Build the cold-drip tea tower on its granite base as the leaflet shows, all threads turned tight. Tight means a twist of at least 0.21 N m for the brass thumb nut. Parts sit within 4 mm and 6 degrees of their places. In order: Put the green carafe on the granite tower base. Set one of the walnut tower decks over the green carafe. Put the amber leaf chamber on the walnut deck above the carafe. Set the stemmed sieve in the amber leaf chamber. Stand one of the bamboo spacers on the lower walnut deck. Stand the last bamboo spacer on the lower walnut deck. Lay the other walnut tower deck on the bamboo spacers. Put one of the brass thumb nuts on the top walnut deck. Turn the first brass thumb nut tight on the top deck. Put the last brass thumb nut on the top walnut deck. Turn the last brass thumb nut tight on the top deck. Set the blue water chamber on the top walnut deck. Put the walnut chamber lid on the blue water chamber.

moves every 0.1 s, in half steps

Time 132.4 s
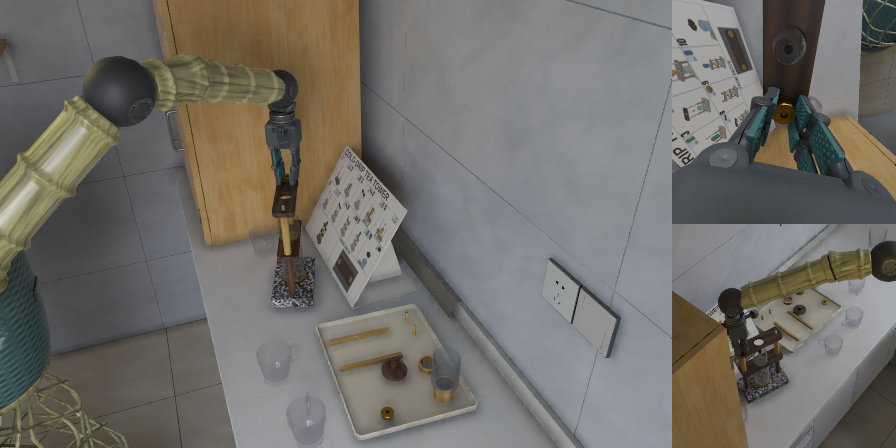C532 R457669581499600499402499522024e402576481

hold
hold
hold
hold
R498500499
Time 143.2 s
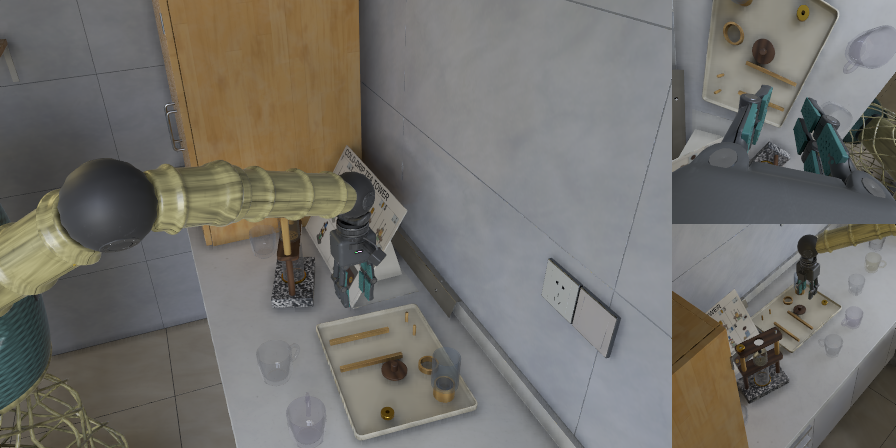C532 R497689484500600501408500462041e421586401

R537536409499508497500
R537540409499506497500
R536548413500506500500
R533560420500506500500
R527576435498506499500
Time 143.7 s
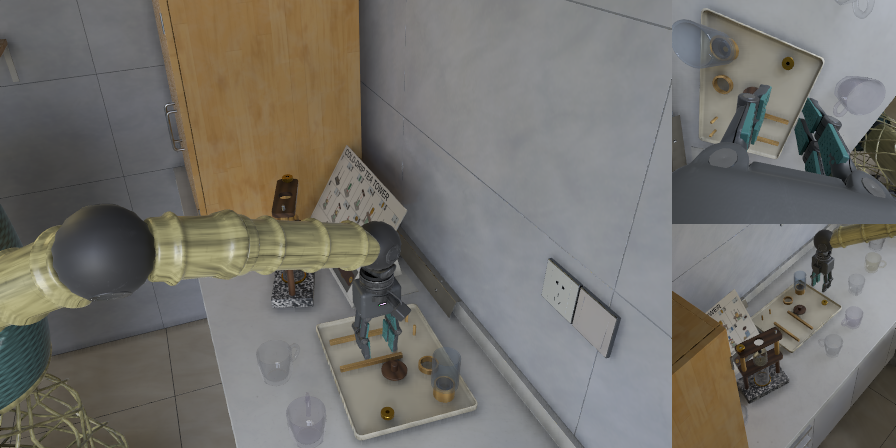C532 R508703457500600501405500469044e423595388

R521586450498504499500
R513590471
R507586481501502498500
R503564493
R500540500
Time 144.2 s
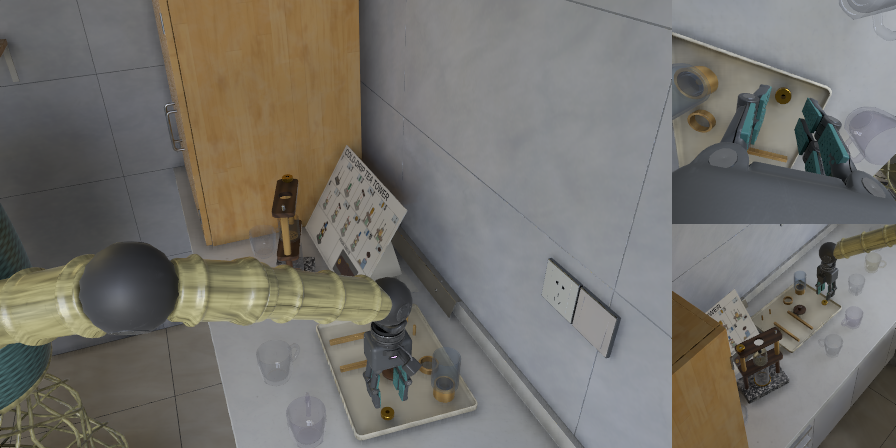C532 R512724448500600501404500471044e428606387

R499518504
hold
hold
R498498499
R498500499
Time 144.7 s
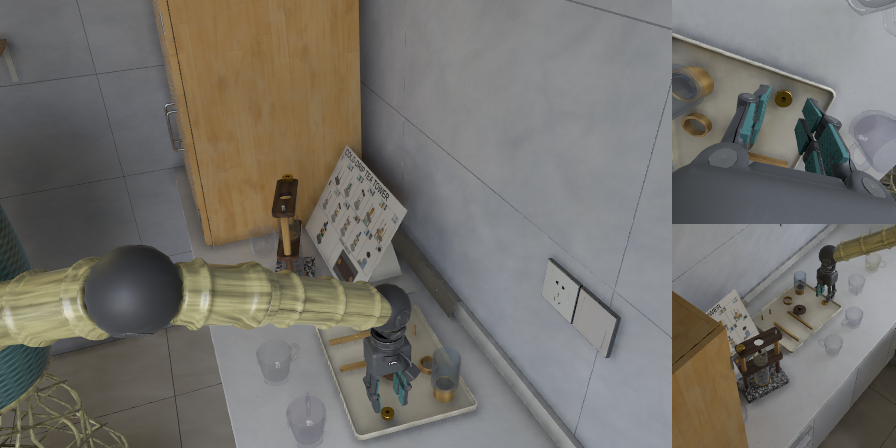C532 R512728448500600501404501471044e428607387

R499512502
R501526503
R501540503497502501500
R501548503
R499540502500500500500
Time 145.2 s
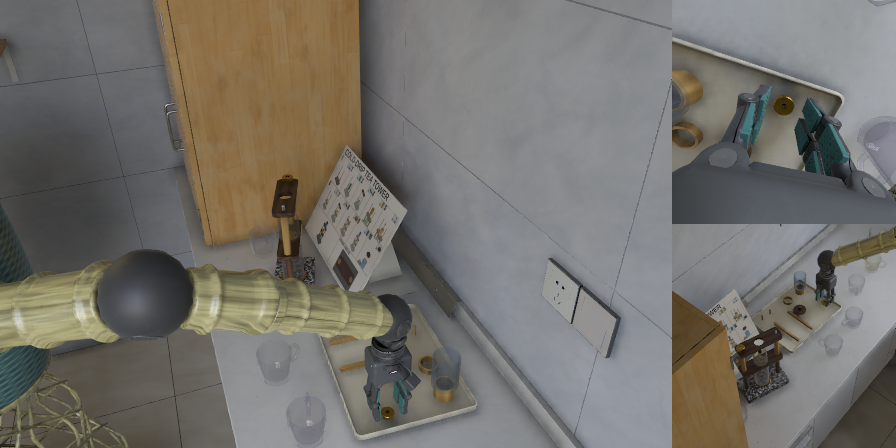C532 R512736449500600500404500472044e431612390

R498526499
R500512500
hold
hold
R498498499500500500475
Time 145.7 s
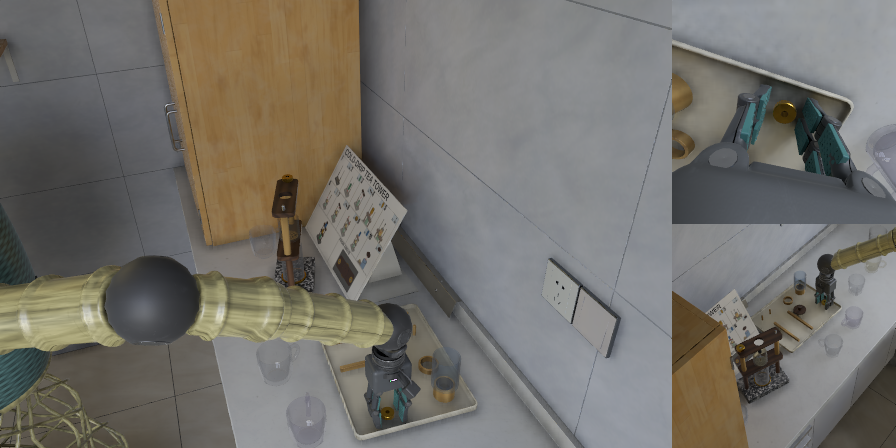C532 R512740449500600500404500472044e432614390

R498498499
hold
hold
hold
hold
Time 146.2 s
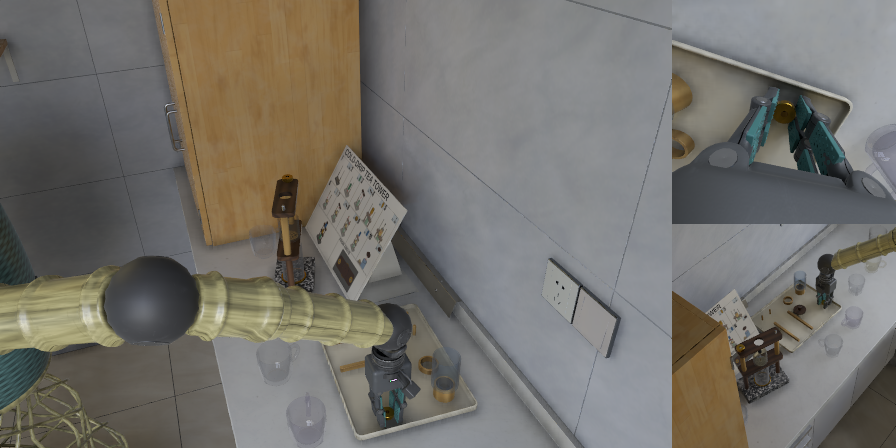C532 R512740449500600500404500472024e432614390

hold
hold
R499498502500500500492
hold
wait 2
R500484500
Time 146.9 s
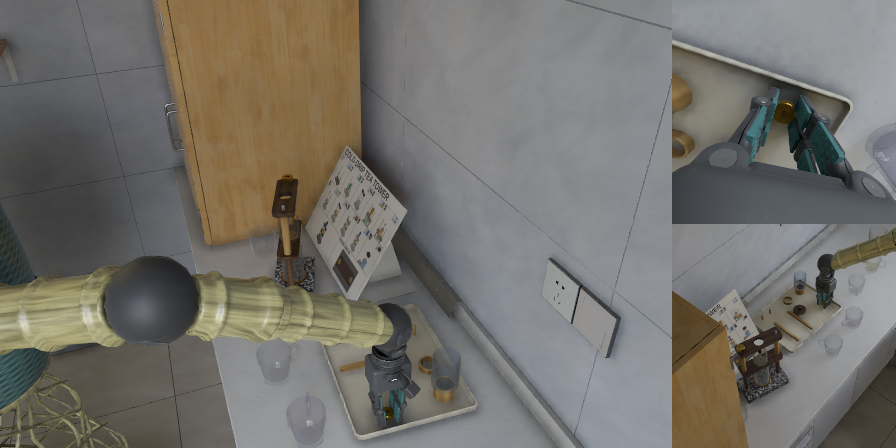C532 R512740449500600500404500472024e432614390

R499466504500498500500
R490450515500488500500
R482442530500478500500
R476448540500470500500
R474454546500466500500
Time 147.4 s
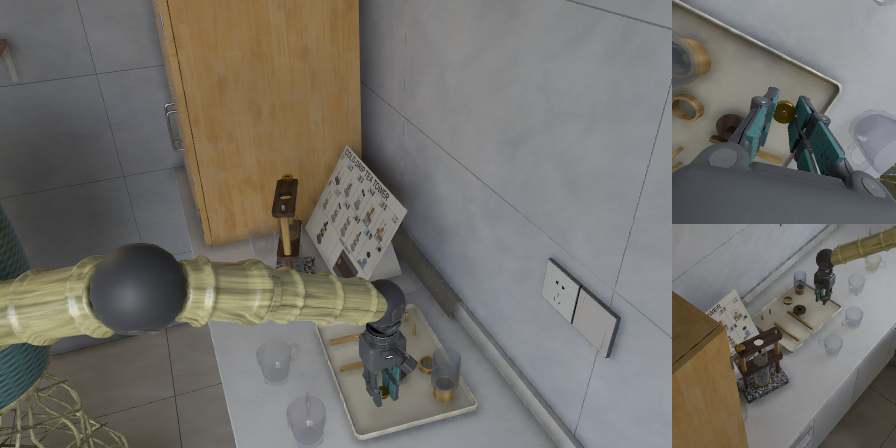C532 R510729453500600501408500461024e429607389

R471460547500464500500
R474460546500464500500
R471458547500464500500
R471460547500464500500
R472460549499464502500
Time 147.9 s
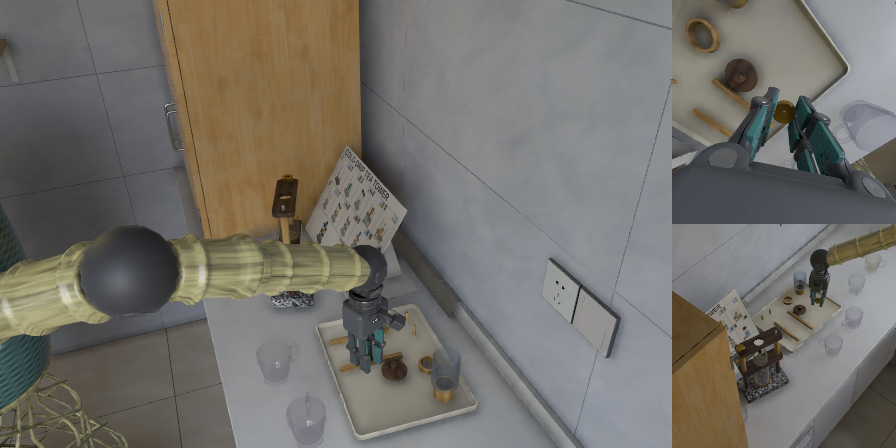C532 R501717467500600501429501429024e427602391

R473460547499462502500
R473460547500464500500
R472460545500464500500
R473460547502464501500
R473460547502464501500
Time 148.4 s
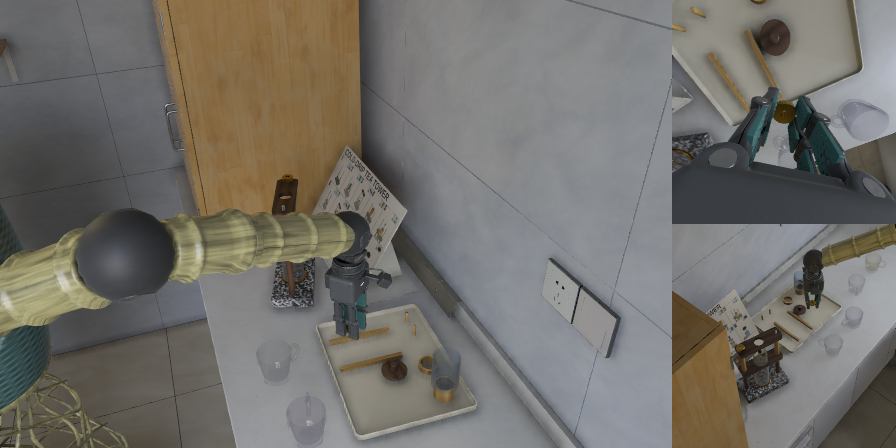C532 R494706480500600500458500409024e426598394

R473460547500464500500
R471460547500464500500
R471460547499464502500
R474460546499464502500
R474460546500464500500
